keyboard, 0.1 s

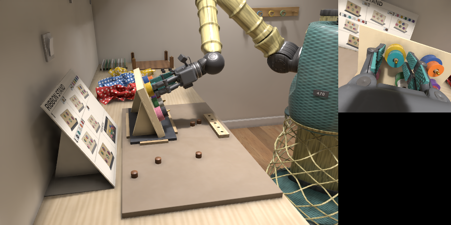R -52 287 978, -93 34 -15, -16 -1 99, 56. Base. Camera 1262, -1 37 93, 100 2 0

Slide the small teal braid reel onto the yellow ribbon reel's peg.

> x1
